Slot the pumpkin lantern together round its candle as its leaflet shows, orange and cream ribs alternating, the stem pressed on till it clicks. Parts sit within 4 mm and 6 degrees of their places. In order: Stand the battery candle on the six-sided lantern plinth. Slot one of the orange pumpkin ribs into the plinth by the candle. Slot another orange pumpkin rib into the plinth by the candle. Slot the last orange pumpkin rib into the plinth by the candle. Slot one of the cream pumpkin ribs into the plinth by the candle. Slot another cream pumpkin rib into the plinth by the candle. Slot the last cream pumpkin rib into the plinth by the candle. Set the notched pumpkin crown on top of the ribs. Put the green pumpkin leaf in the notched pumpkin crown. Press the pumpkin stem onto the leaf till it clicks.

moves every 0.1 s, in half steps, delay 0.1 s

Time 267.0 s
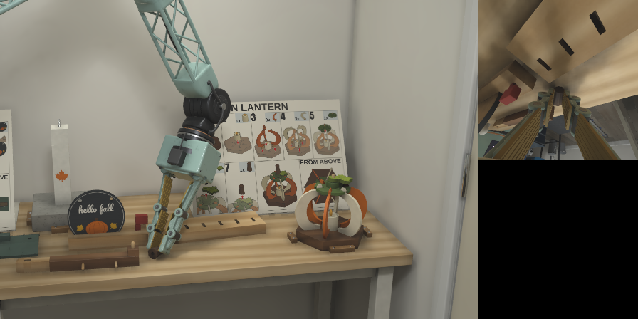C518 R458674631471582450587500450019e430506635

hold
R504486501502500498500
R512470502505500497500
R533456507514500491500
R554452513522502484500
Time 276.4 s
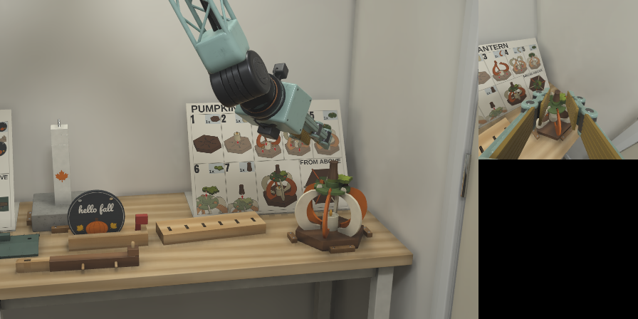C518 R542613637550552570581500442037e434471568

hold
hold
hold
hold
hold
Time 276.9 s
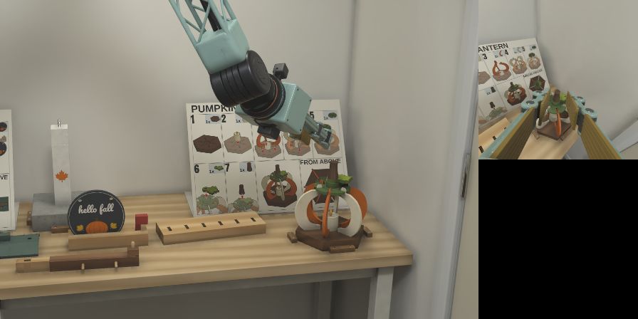C518 R542613637550552570581500442037e434471568

done
